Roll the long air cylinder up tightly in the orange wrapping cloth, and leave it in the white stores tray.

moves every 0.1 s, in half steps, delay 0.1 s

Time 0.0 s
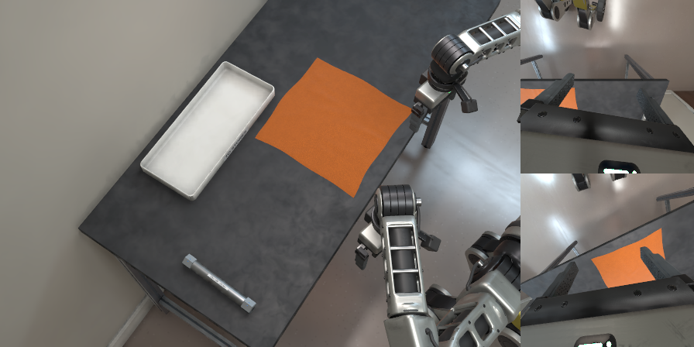C564 R580814439500600500426500433110e641781472 L544809360500600500426500433110e549760288

hold
B505500506
B518500520
B534501537
B545502549
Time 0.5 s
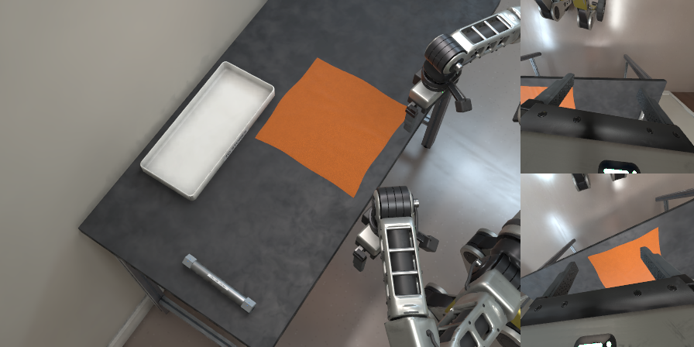C564 R571814441500600500430500429110e629781477 L540809359500600500430500429110e548760288

R496502500 L496502500 B547502552
B541502545
B527501530
B512500512
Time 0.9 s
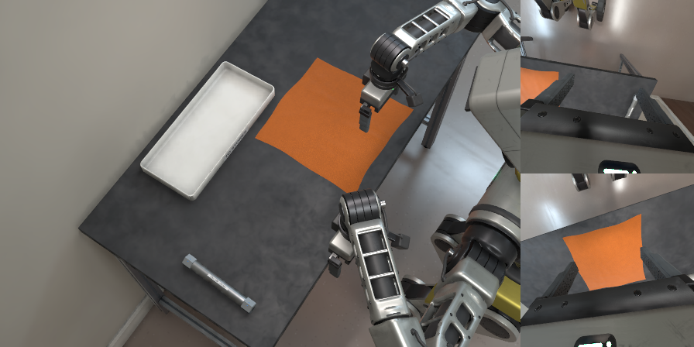C564 R547814442501600500440500420110e601781486 L527809358500600500440500420110e546760288

R504498501 L504498501 B511500499
B524500492
B539500490
L493504505 B547500490
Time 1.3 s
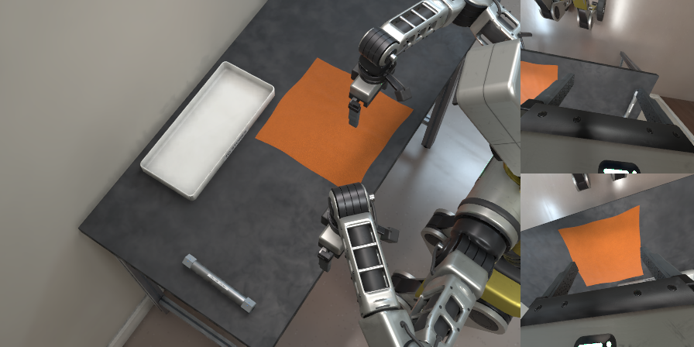C564 R541814449500600500439500421110e594781492 L520809365500600500439500421110e537760295

B546500491
B537499492
B521499495
hold
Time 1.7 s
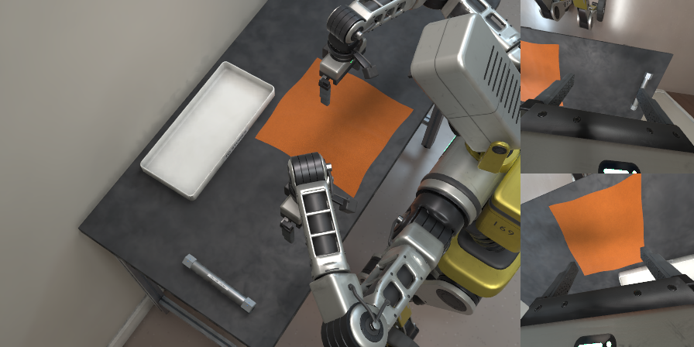C564 R529814462500600500437500422110e584781503 L506809378500600500437500422110e522760308

hold
hold
hold
hold
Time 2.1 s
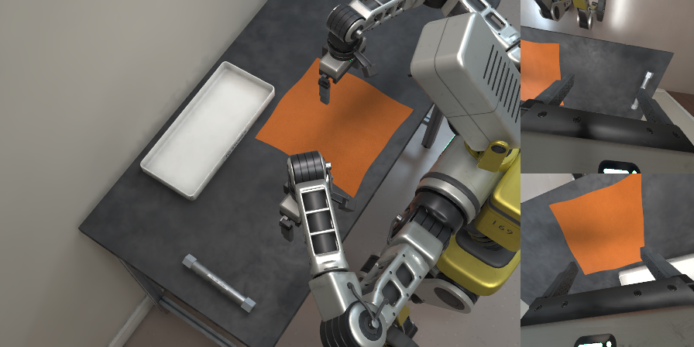C564 R530814461500600500437500422110e585781503 L507809377500600500437500422110e523760307

hold
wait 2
E498501
E483509
E460522
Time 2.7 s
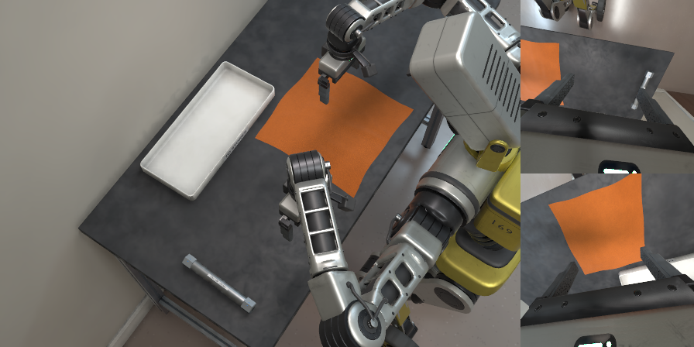C564 R530814461500600500437500422110e585781503 L507809377500600500437500422110e523760307

E444531
E448529
hold
hold
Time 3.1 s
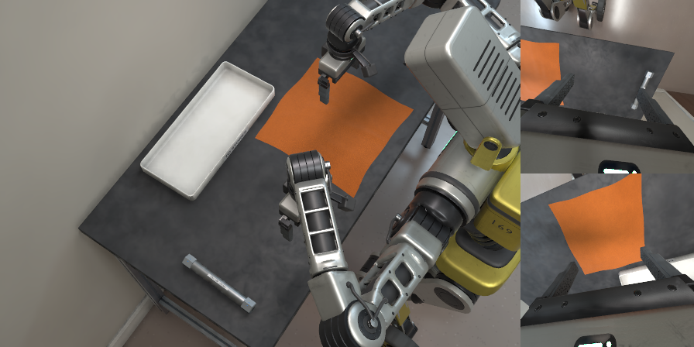C564 R530814461500600500437500422110e585781503 L507809377500600500437500422110e523760307

hold
hold
hold
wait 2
R518510512497516500492e522496516 L492524479497500502496
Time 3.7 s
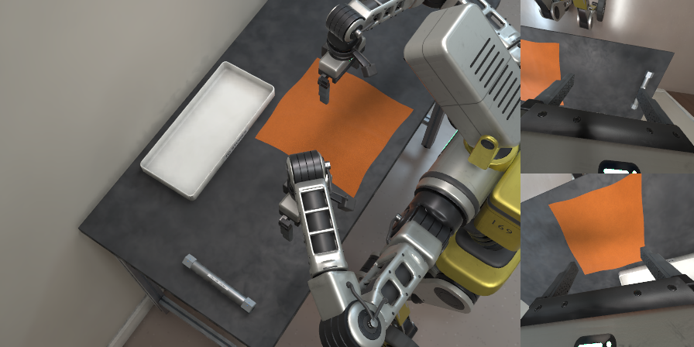C564 R530814461500600500437500422110e585781503 L507809377500600500437500422110e523760307

R535522521494530499484e546494533 L487546458494500505492
R542526527493534500500e556490536 L485552452494500505500
R542524527493536500493e556490533 L483554453492500506496e508554470
R539524526493536497500e553500529 L483554453493500507500e530522473
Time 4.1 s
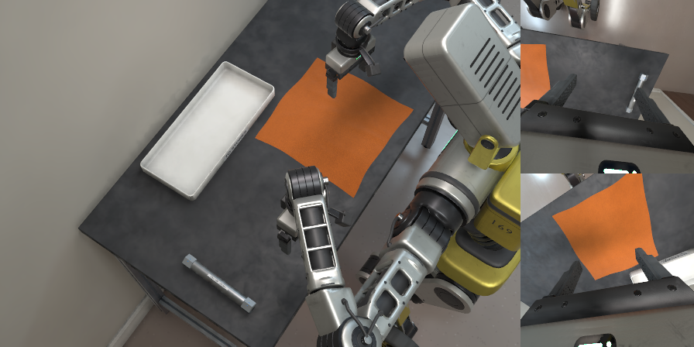C564 R537819466500600496422497438087e596779510 L504819369497600496437495422098e522773301

R542524527493534497492 L484552450493498507496e548492478
R542524527492534499500 L484552450492498506500e547478483
R540524528492536499492 L485552452492500506496
R539526526493536497500 L483552453492500506500
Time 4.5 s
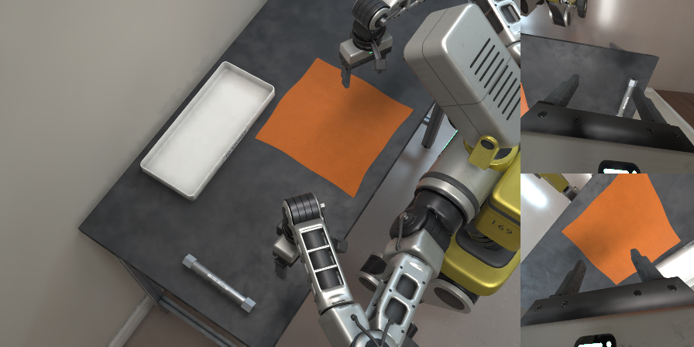C564 R546824472499600490408495461071e608782516 L500831358493599491438488422090e532770296

R539524526494534499492 L482550454492500506496
R539524526494534499500 L475546466492500506500
R539524526493536497492 L468540479493500507496
R539526526493536497500 L456530494493500507500
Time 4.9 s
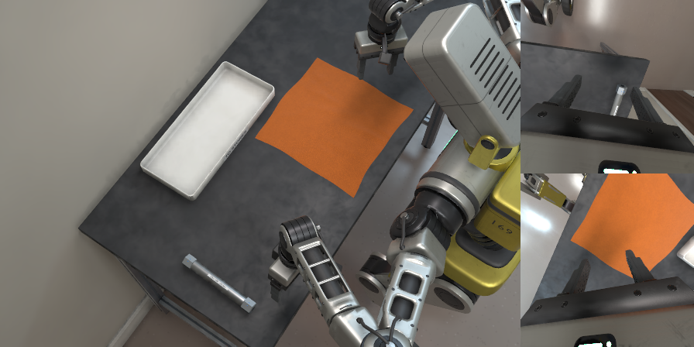C564 R555830478496599486401495488055e621786520 L495842350488598485439481423082e533769297

R540526528494534499492 L447522509492498506496
R539524526493534500500 L438516520492498506500
R539524526492536499493 L436514527492500506496
R539526526493536497500 L434512528493500507500
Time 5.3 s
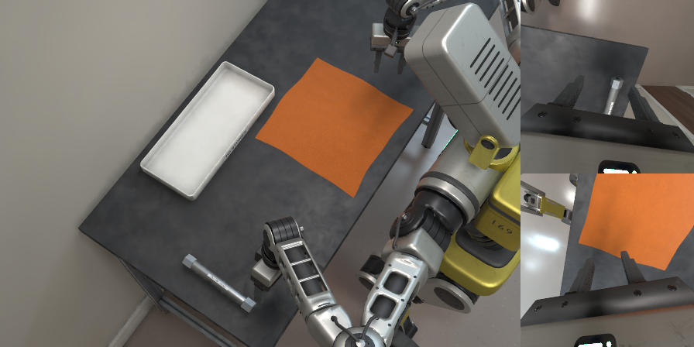C564 R562834483493598483401495512047e632789521 L485846351485597480440475424078e523776299

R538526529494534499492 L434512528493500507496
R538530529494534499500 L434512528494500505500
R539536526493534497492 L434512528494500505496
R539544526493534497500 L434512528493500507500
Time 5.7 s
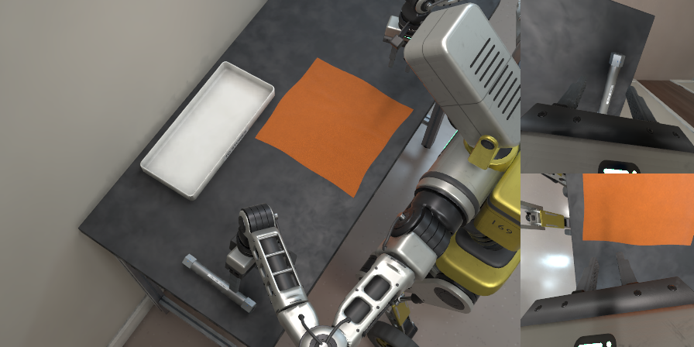C564 R572842490488597480409498542024e650794519 L468849358481595474442468425066e508802308

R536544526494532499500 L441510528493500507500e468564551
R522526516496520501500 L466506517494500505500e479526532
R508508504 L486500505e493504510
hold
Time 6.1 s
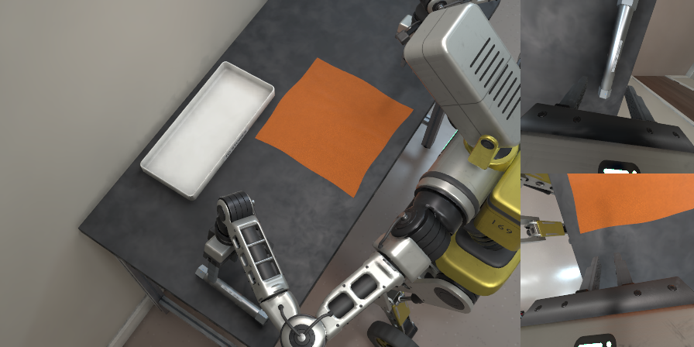C564 R578849494485596478419500559024e658796516 L458851363477593470443463427066e503810316

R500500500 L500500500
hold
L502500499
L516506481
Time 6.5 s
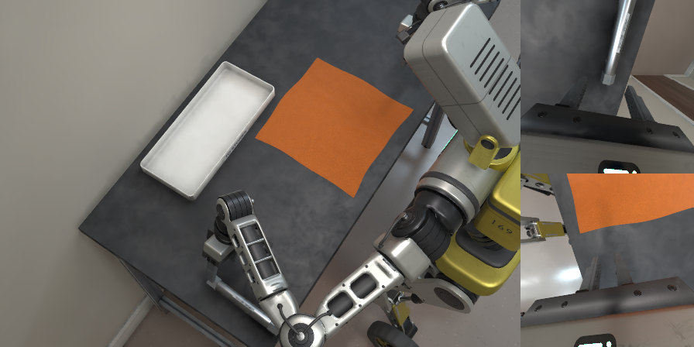C564 R578849494485596479419500558024e658796516 L458851363477593470443462427066e503810316

L536512461
L545518453
L540522453502502499486
L523532464
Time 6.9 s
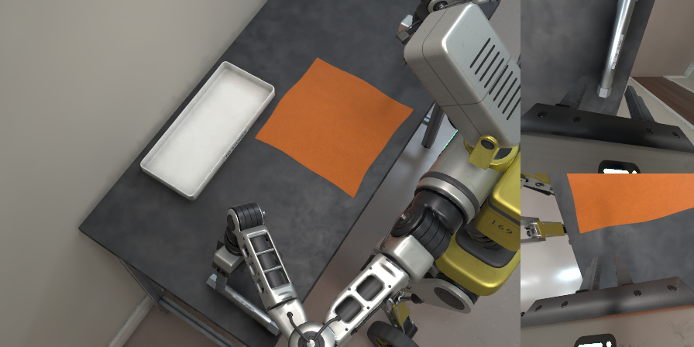C564 R578849494485596479419500558024e658796516 L464853356477592470443462427066e508801308

L504542475500500500493
L495540484
L493530487500500500491
L495518494
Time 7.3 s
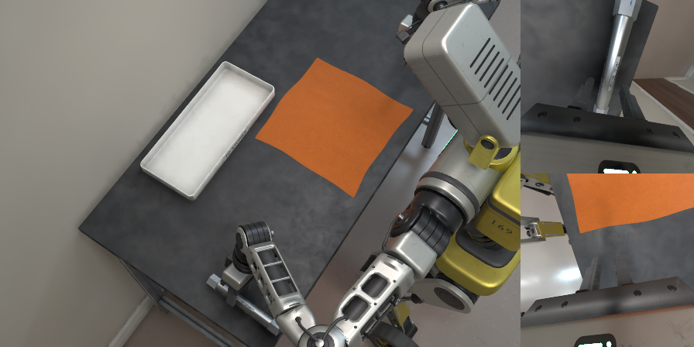C564 R578849494485597479419500558024e658796516 L467862349477593470442462427036e512793304

L498512497
hold
hold
L500500500500500500464
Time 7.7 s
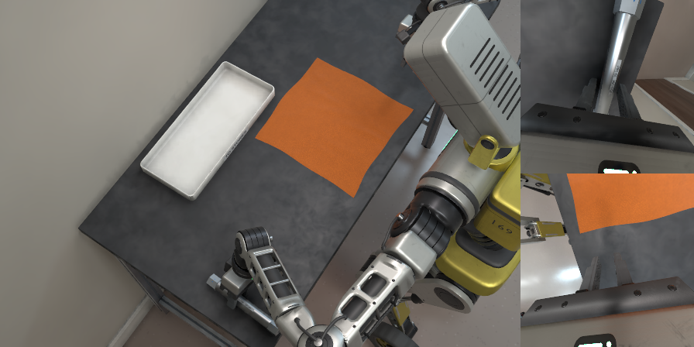C564 R578849494485597479419500558024e658796516 L466865349477593470442462427037e512793304

hold
hold
hold
L511474519500492500500
L525450538502484499500
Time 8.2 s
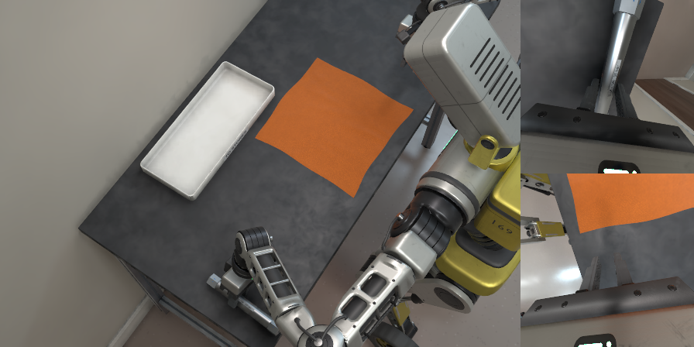C564 R578849494485597479419500558024e658796516 L466864349477593470443462427029e512793304

L541450560501474502500
L550468572500468500500
L545484569500470500500e462580557
L538492559500476500500e466540552
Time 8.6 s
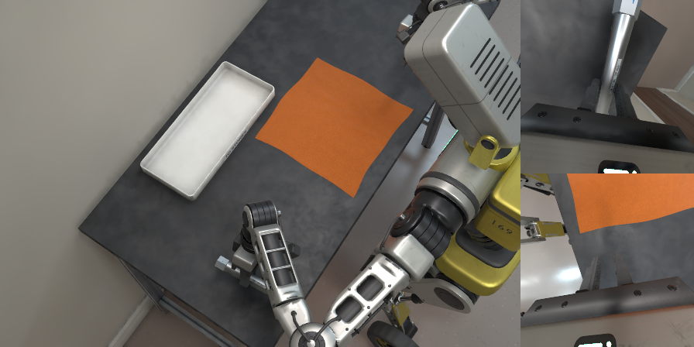C564 R578849494485597479419500558024e658796516 L474856361482593468457463418028e507806310

L536494553500478500500e465502547
L539494558502476499500e462482550
L544496564502472499500e461480558
L547496572500470500500e460488568
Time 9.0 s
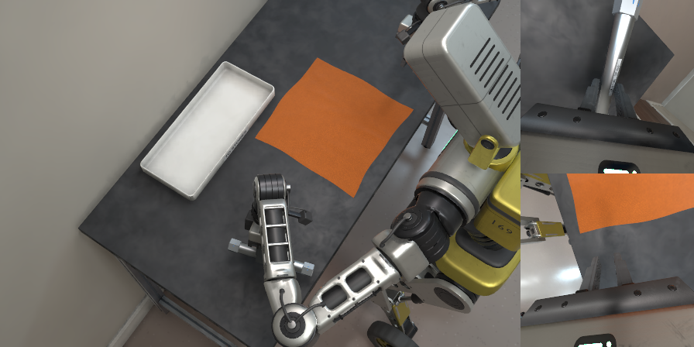C564 R578849494485597479419500558024e658796516 L484854375490593465475463410028e497808325

L553496580500466500500e461490580
L557496585502464499500e467492583
L558496587503464500500e473488589
L558498587503464500500e477474588
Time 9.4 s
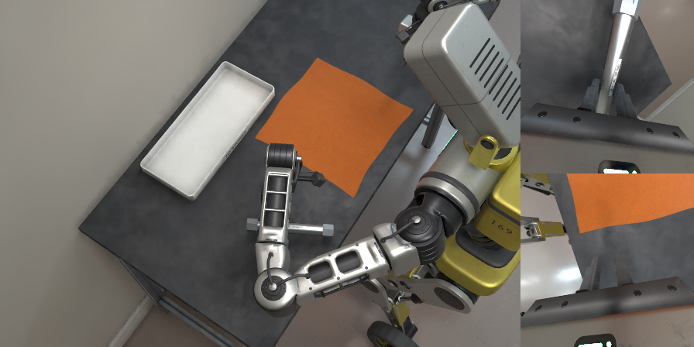C564 R578849494485597479419500558024e658796516 L496854393499593464500464407028e489806344

L558498587502464499500e483464589
L559496588502464499500e489458587
L559496588503464500500e496462587
Re500496500 L558498587503464500500e503482582
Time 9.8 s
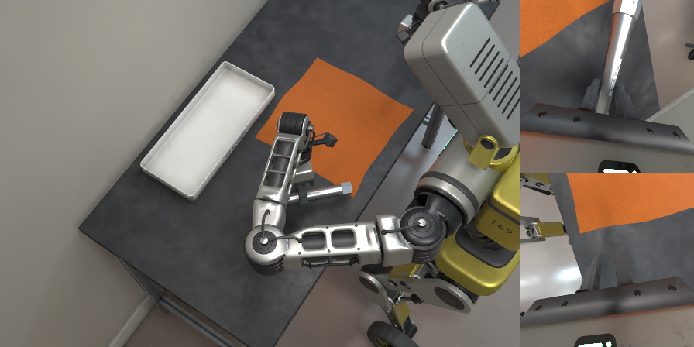C564 R578849494485597479419500558024e658796516 L509853412509593465525464410028e487798364

L556496588502464499500
L557498589502464499500
L560500590502462499500
L559498588503462498500
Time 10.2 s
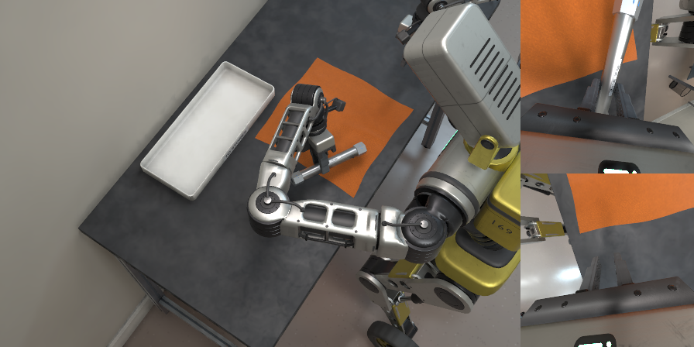C564 R578849494485597479419500558024e658795516 L520853429516594469547465419028e489798378

L557502589504464499500
L557506589503464500500
L557508589503464500500
L547508575503470498500
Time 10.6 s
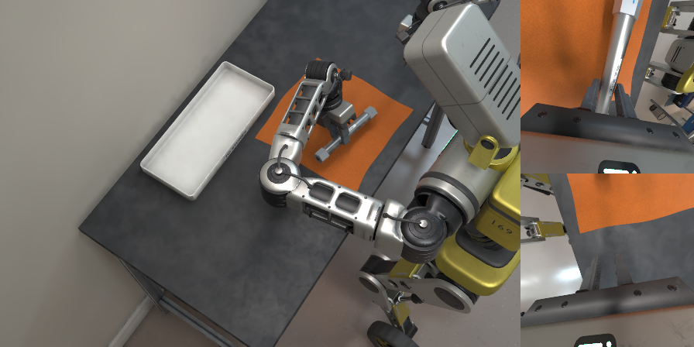C564 R578849494485597479419500558024e658795516 L535854451525594476570465438028e497800398

L525504541503484498500
hold
hold
hold
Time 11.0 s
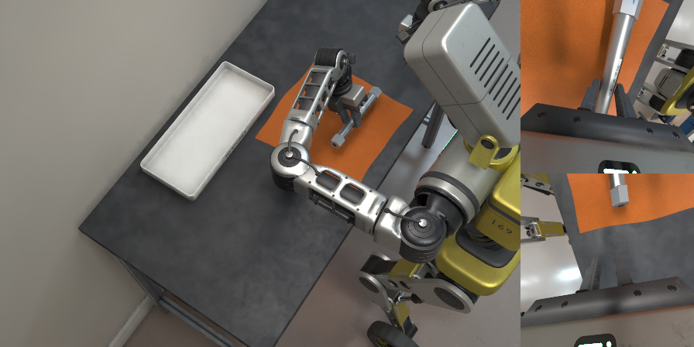C564 R578849494485597479419500558024e658795516 L540855459528594480576466445028e500801402

L491518487
L481538474
L484540477
L492532489500500500515
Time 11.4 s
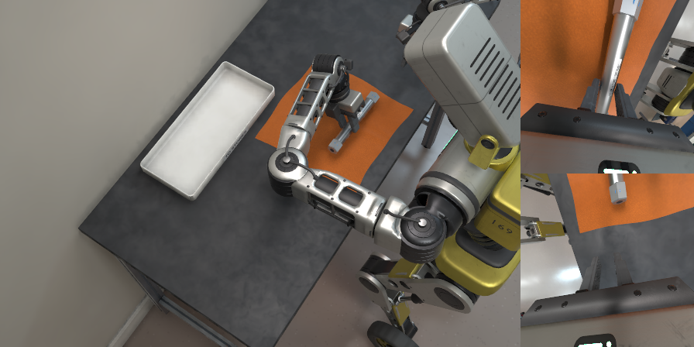C564 R578849494485597479419500558024e658795516 L537861455528594480576466445028e498804398

L498518497500500500512
hold
hold
hold
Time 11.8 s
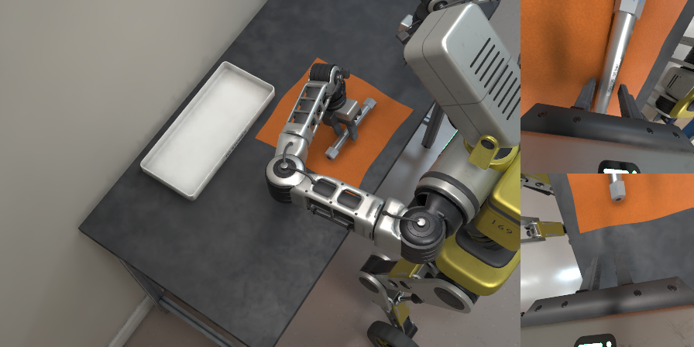C564 R578849494485597479419500558024e658795516 L536864454528594480576466445040e498806397

hold
R499500498 L491468504500500500509
R498502494 L484442505504500502500
R493510473 L492456476514498505500
R486520451 L507484441523498508486
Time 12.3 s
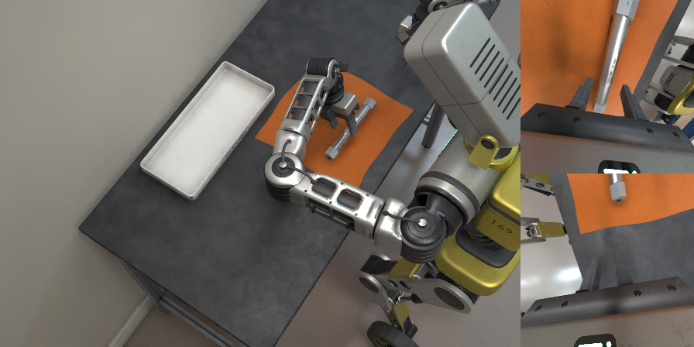C564 R578850492485596479419500558024e657796516 L535856453526595485577470444049e495801394

R481526437 L513500422529496509500
R481530432 L517510418531496509479
R482538431 L519522420531498509500
R482542434 L516532427527498507496e489508407
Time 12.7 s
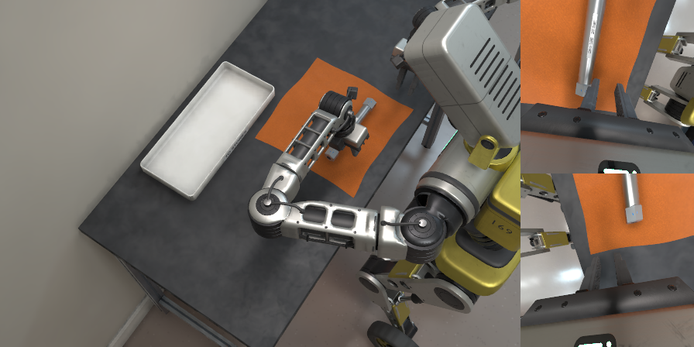C564 R573857477485597479419500558024e647798519 L538858435519598509580490441028e488802370

R484542447 L514536441521498505500e497514424
R489540461 L511536457515498504500
R495532479e480510502 L506532478
R498524494e490504500 L503522493501500502500
